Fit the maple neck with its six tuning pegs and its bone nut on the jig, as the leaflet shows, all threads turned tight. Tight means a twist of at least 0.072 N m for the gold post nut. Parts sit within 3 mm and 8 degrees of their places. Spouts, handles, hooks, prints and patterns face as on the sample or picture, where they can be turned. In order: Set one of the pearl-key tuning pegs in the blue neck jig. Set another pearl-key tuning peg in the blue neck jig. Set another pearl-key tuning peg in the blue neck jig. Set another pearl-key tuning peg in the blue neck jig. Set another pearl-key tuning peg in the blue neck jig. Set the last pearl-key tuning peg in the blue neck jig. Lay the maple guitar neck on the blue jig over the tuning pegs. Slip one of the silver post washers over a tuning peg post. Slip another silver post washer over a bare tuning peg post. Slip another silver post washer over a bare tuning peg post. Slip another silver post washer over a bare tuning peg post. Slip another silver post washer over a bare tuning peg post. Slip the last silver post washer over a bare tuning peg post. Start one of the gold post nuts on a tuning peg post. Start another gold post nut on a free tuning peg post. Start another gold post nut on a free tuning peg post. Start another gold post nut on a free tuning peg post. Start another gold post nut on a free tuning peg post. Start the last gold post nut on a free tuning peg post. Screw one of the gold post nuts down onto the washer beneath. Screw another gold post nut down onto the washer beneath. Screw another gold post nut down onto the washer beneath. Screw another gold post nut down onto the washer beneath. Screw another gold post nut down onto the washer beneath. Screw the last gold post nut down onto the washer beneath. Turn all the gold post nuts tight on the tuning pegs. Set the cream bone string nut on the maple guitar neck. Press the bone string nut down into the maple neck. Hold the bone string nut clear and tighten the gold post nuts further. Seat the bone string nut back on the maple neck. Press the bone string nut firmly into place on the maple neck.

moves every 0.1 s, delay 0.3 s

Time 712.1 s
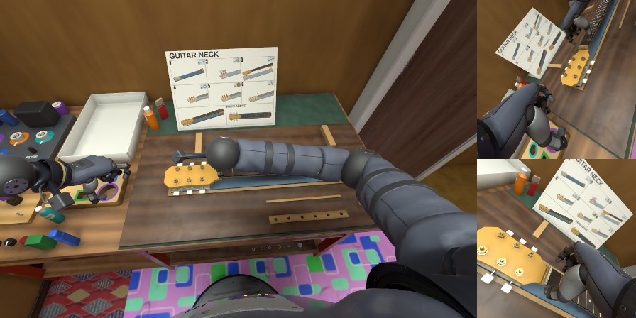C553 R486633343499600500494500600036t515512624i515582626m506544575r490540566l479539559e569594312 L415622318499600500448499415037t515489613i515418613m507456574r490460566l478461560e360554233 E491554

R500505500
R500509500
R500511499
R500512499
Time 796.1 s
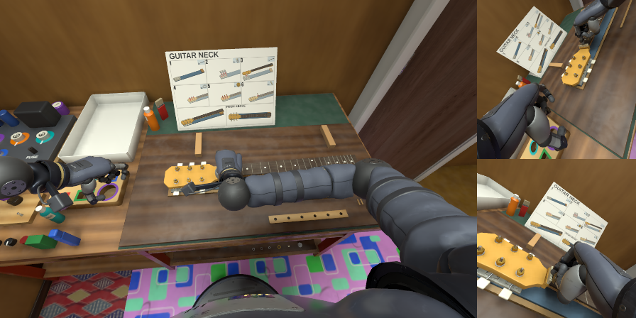C553 R486637342487593534496465594000t521544580i517549625m506544574r490540566l478538560e575598308 L415622318499600500448500415036t515488612i515418613m506457574r490459566l479460559e360554234 E491554

hold
hold
hold
hold
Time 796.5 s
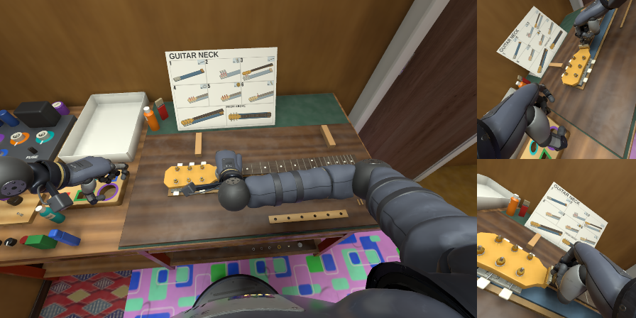C553 R486637342487593534496465594000t521544580i517549625m506544574r490540566l478538560e575598308 L415622318499600500448500415036t515488612i515418613m506457574r490459566l479460559e360554234 E491554

hold
hold
hold
hold
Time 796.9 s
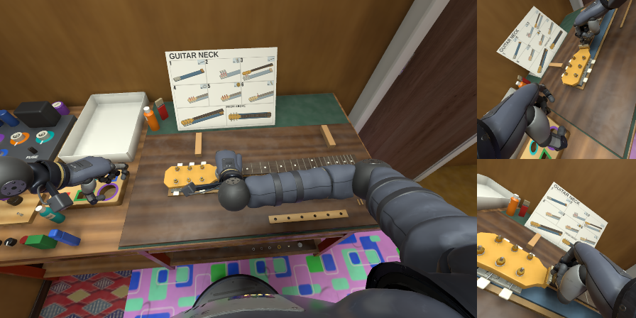C553 R486637342487593534496465594000t521544580i517549625m506544574r490540566l478538560e575598308 L415622318499600500448500415036t515488612i515418613m506457574r490459566l479460559e360554234 E491554

hold
hold
Ri500500499
hold
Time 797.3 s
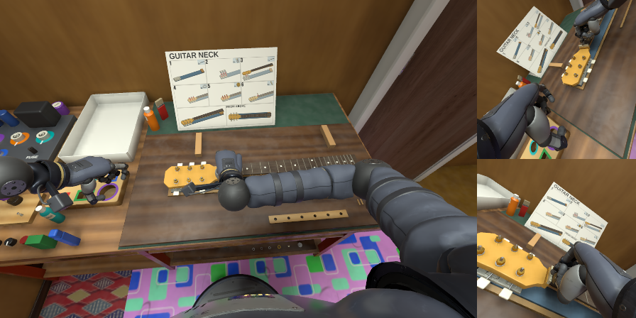C553 R486637342487593534496465594000t521544580i517549625m506544574r490540566l478538560e575598308 L415622318499600500448500415036t515488612i515418613m506457574r490459566l479460559e360554234 E491554

hold
R501511500
R501513500
R501514500
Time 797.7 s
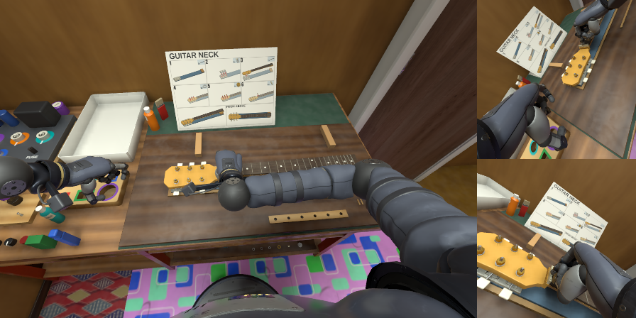C553 R486637342487593534496465594000t521544580i517548624m506544574r490540566l478538560e575598308 L415622318499600500448500415036t515488612i515418613m506457574r490459566l479460559e360554234 E491554

R501515500
hold
hold
R501513500i499502500
R501512500
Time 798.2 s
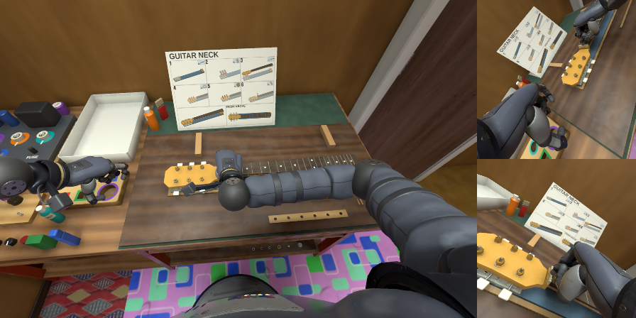C553 R486637343487593534496465594000t521544580i517548624m506544574r490540566l478538560e575599308 L415622318499600500448500415036t515488612i515418613m506457574r490459566l479460559e360554234 E491554

R501510500i499503500
R501508500i499504501
R501506500
R501504500i499504501
R501502500i499505501
R501500500
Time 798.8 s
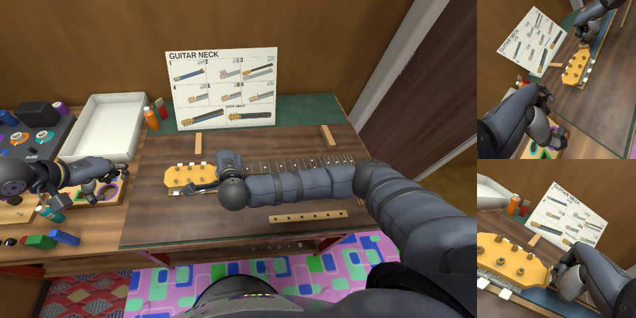C553 R486637342488593534496466594000t521544580i517548625m506544574r490540566l478538560e575599308 L415622318499600500448500415036t515488612i515418613m506457574r490459566l479460559e360554234 E491554

R501499501i499505501
R501497501i499505501
R500496500i500502500
R500496500i500499500
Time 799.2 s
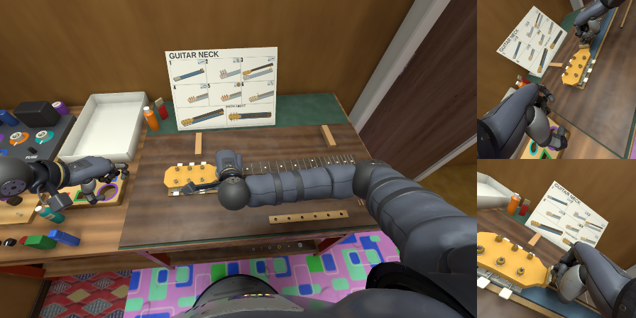C553 R487636342488594533495467594000t521544580i517549625m506544574r490540566l478538560e575598308 L415622318499600500448500415036t515488612i515418613m506457574r490459566l479460559e360554233 E491554

R499496500498500500500
R499495501496500499500
R499496502492500497500e495491508
R499498503487500495500
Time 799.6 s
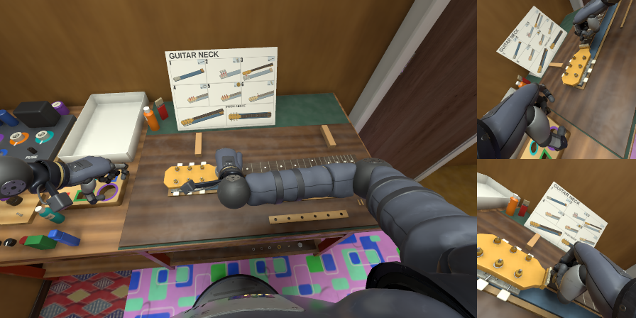C553 R487634342488594532495467594000t521544580i517547624m506544574r490540566l478538560e575598308 L415622318499600500448500415036t515488612i515418613m506457574r490459566l479460559e360554233 E491554

R498498504484500494500
R497498503484500494500
R498498503487500495500
R499499502490500496500
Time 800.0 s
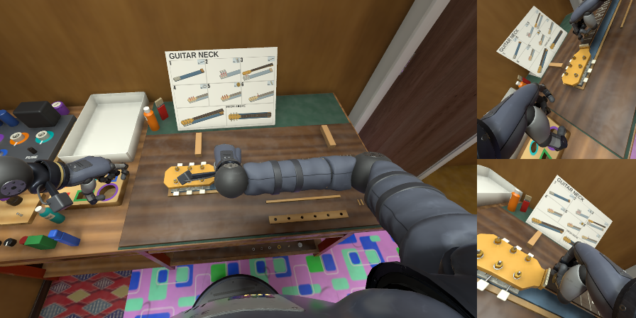C553 R487633342493598518494481598000t521544580i517548625m506544574r490540566l478538560e572594312 L415622318499600500448500415036t515488612i515418613m506457574r490459566l479460559e360554233 E491554

hold
hold
R501502500500500500500
hold
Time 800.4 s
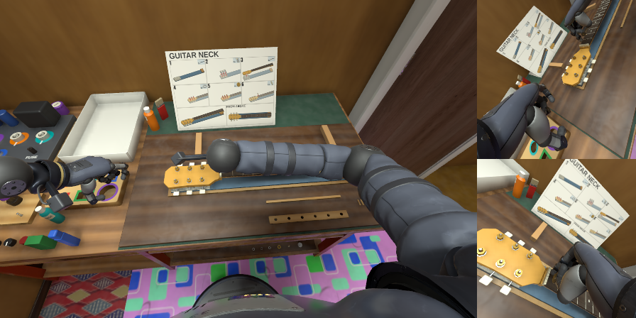C553 R486632343500600500494500600000t521544580i517548625m506544574r490540566l478538560e569592314 L415622318499600500448500415036t515488612i515418613m506457574r490459566l479460559e360554233 E491554

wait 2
Rt500501502i500503501
Rt499498518i498517504
Rt497481538i498537504
Rt495458540i498548499
Rt496449523i500540495l501500500
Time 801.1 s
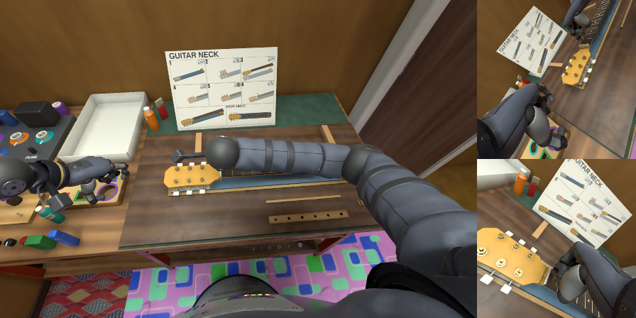C553 R486632343500600500494500600000t521544582i517550625m506544574r490540566l478538560e569592314 L415622318499600500448500415036t515488612i515418613m506457574r490459566l479460559e360554233 E491554

hold
Rt499482498
Rt499493498
hold
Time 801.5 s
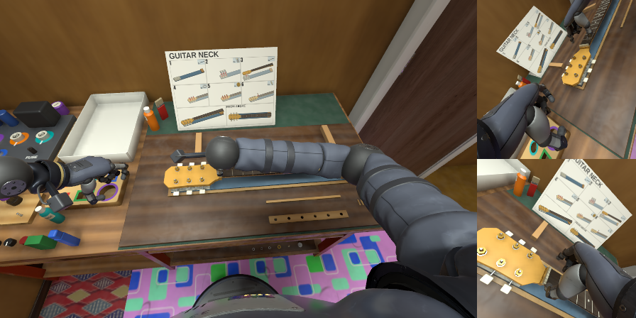C553 R486632343500600500494500600057t516499625i515600625m506544574r490540566l478538560e569592314 L415622318499600500448500415036t515488612i515418613m506457574r490459566l479460559e360554233 E491554

hold
Rt500499500
hold
hold
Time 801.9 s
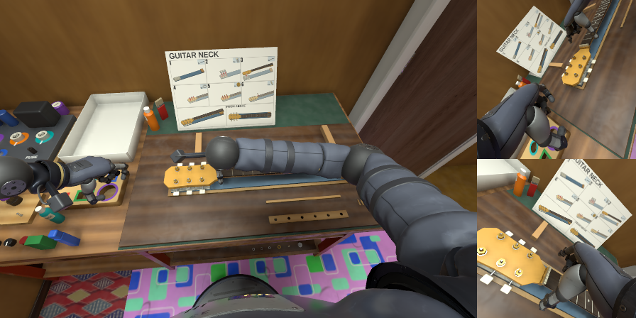C553 R486632343500600500494500600070t515488623i515603625m506544574r490540566l479539560e569592314 L415622318499600500448500415036t515488612i515418613m506457574r490459566l479460559e360554233 E491554

R500502500t500512502i499493501
R500504500i499488501
R500505499t500512501i500490500
R500505499t500510500i500495499
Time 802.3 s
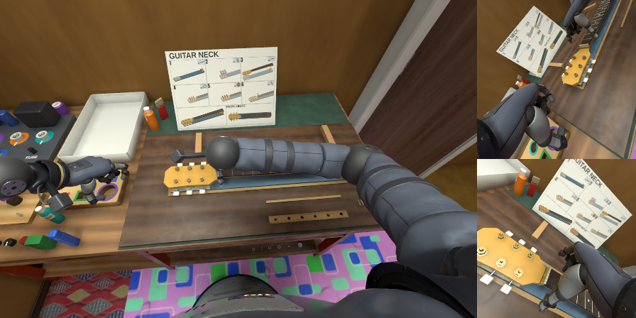C553 R486632343500600500494500600061t515494624i515597626m506544574r490540566l479539560e569592314 L415622318499600500448500415036t515488612i515418613m506457574r490459566l479460559e360554233 E491554

R500505499t500509499i500493499
R500506500t500510500i500491500
R500507500t500501500i500497500m500500499r500500499l500501499
R500507500t500502500i500499500m501500500r500500501l500501500
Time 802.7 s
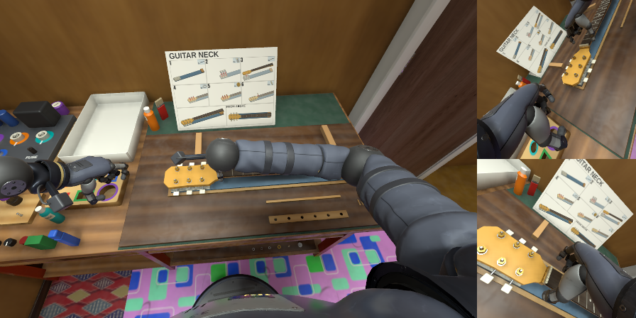C553 R486634342500600500494500600043t515507624i515586626m506544574r490540566l479539560e569593313 L415622318499600500448500415036t515488612i515418613m506457574r490459566l479460559e360554233 E491554

R500506499t500501500i500497500r499500500
R501506499m500500498r500500499l501500499
R501505500t500499500i501500500m499500500r500499500l501500500
R500505500t500503500i500498500m500500499r500500499l500500499e501498501
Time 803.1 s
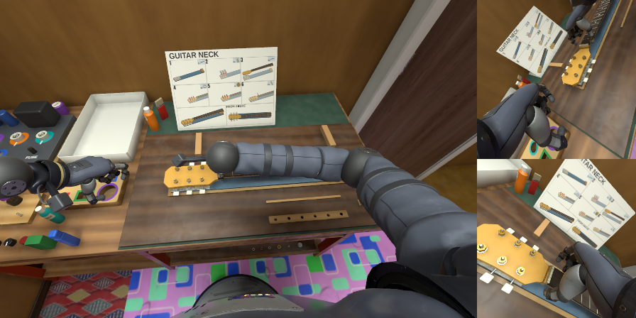C553 R486636342500600500494500600038t515510625i515583626m507544574r490540566l478539560e569594312 L415622318499600500448500415036t515488612i515418613m506457574r490459566l479460559e360554233 E491554

R500504500t500502500i500501500m500500501r500500501l500500501
R500504500i500497500r500501500l500500499
Ri500501500r500500501l500500501
hold
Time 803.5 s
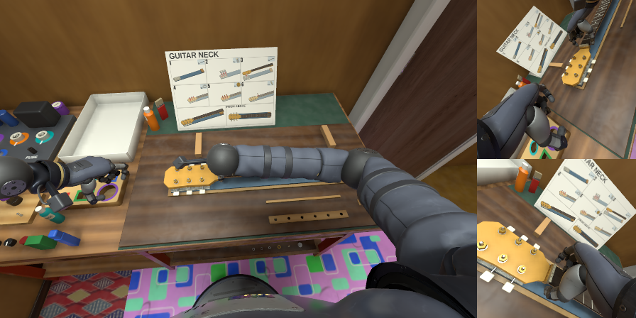C553 R486638342500600500494500600035t515512625i515581626m506544573r490540565l479539559e569594312 L415622318499600500448500415036t515488612i515418613m506457574r490459566l479460559e360554233 E491554

Rt500503500i500495500
Rt500505500i500495500
Ri500495500
Rt500504500i500494500
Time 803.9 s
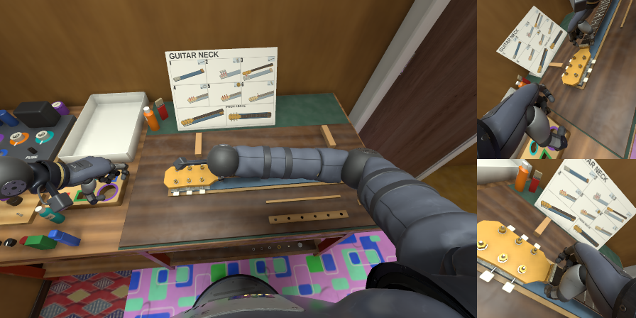C553 R486638342500600500494500600034t515513625i515580626m506544574r490540566l478539560e569594312 L415622318499600500448500415036t515488612i515418613m506457574r490459566l479460559e360554233 E491554

Rt500504500i500494500
Rt500504500i500499500
Rt500505500
Rt500502499i500494499
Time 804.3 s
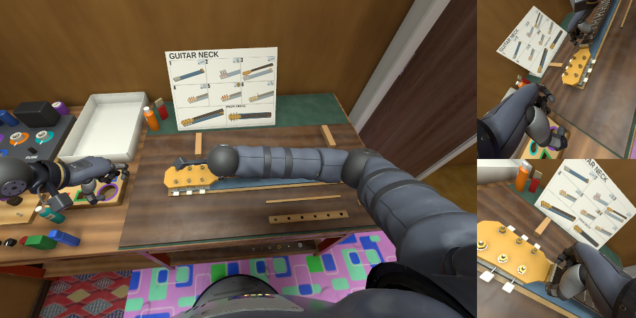C553 R486638342500600500494500600026t515518625i515575626m506544574r490540566l478539560e569594312 L415622318499600500448500415036t515488612i515418613m506457574r490459566l479460559e360554233 E491554

Ri500492499m500500499r500500498l501500498
Ri500493499m500500498r500500497
Rt500502500i501494499m500500497l500500498
Rr500501498l500500498
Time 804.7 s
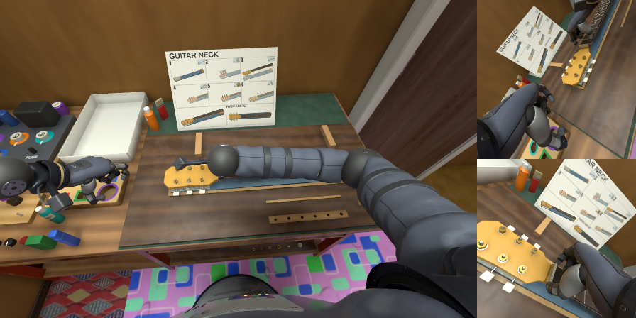C553 R486638342500600500494500600025t515520624i515575626m506544574r490540566l479539560e569594312 L415622318499600500448500415036t515488612i515418613m506457574r490459566l479460559e360554233 E491554

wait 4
R500500499
R500499499
R500498500
R500498500
hold
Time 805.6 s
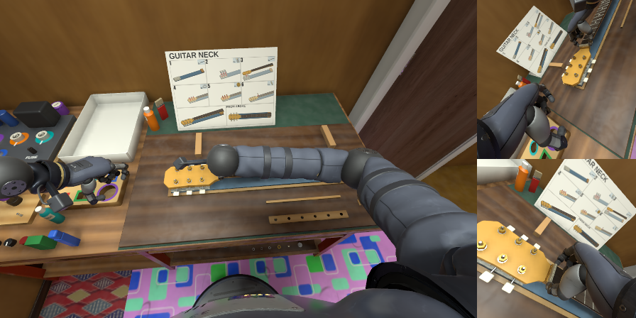C553 R486638342500600500494500600025t515519624i515574626m506544571r490541563l479539557e569594312 L415622318499600500448500415036t515488612i515418613m506457574r490459566l479460559e360554233 E491554

hold
hold
Rt500501500i500497500 L502502501500503500500t501493494i501508494
Rt500501500i500501500 L504503503500508499500t502488494i502512494
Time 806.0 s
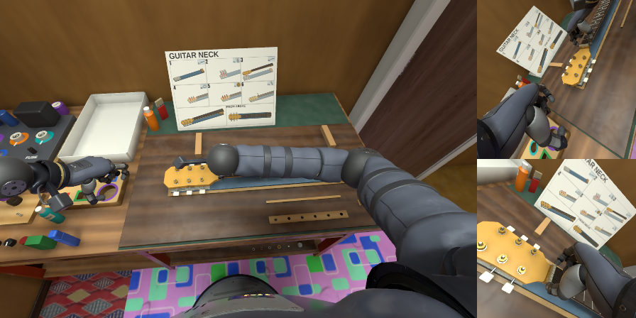C553 R486638342500600500494500600025t515519624i515574626m506544571r490541563l479539557e569594312 L415622318499600500448500415036t515488612i515418613m506457574r490459566l479460559e360554233 E491554

R500499499t500498500i500502500 L508505506500515499500t501490495i501510496
Rt500497500i500503500 L512506510500522500500t501490498i501506499e501503521
R501495500t500495500i500503500 L516508513500529500500t501492500i501505500
R503490500t500492500i500507500m500500501r500500501l500500501 L518509516500535500500i501505500
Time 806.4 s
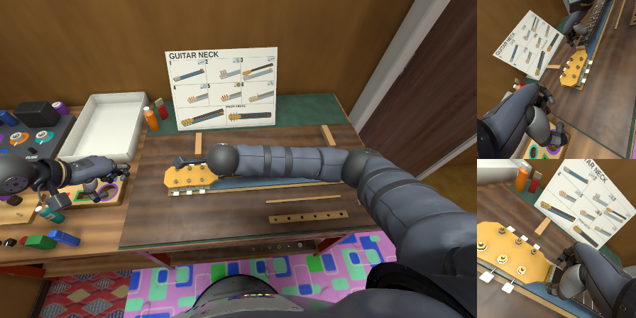C553 R486637342500600500494500600026t515519625i515576626m506544571r490541563l479539557e569594313 L417623320500600500438500421021t517478607i517429608m506457574r490459566l479460559e360555236 E491554

R511484500m500500502r500500502l500500502 L520511517500539500500t500501500i500502500
R522479498m500500503 L521511518501540499500t499504499i500504499m500500499r500500499l500500499
R537476495r500500502e536486498 L522511518501540499500t500502500i500502500m500499500r500501500l500501500
R550477493l500500501e549483493 L522510518501541499500t500500499i500501500
